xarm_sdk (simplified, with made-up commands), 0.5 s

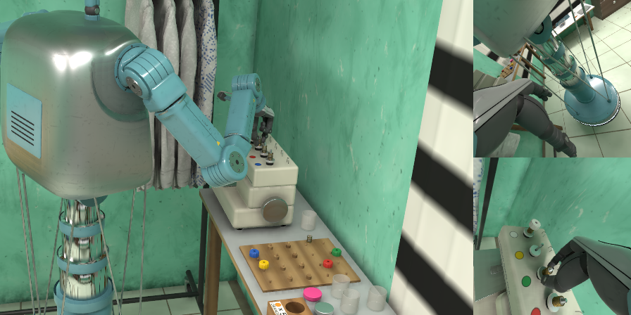R 500 -185 990, 0 0 -100, 99 13 0, 8, tips 15 31 124, 16 63 125, 6 45 63. L 127 261 829, -1 9 -100, 8 99 9, 96, tips 15 12 123, 21 -106 124, 4 -106 125. Base. Camera -889 -1500 1752, 64 65 -40, 73 -68 6
right.set_servo_cartesian([499.6, -185.5, 990.3, 179.7, 0.1, 97.6])
right.set_gripper_position(69)
right.move_thumb(14.8, 31.2, 124.1)
right.move_index(15.7, 63.3, 124.8)
right.move_middle(6.3, 44.7, 62.8)
left.set_servo_cartesian([127.4, 261.5, 828.5, 174.9, -0.7, 175.4])
left.set_gripper_position(850)
left.move_thumb(15.2, 12.0, 123.1)
left.move_index(21.2, -105.7, 124.2)
left.move_middle(4.1, -106.2, 125.3)
base.move(0.0, 0.0, 0.0)

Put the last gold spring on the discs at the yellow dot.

right.set_servo_cartesian([499.0, -186.5, 1009.8, 179.7, 0.1, 97.6])
right.set_gripper_position(103)
right.move_thumb(14.5, 28.0, 124.1)
right.move_index(15.2, 65.0, 124.8)
right.move_middle(6.4, 42.8, 70.1)
left.set_servo_cartesian([127.5, 261.6, 828.2, 174.9, -0.7, 175.4])
base.move(-0.2, -0.2, 0.0)
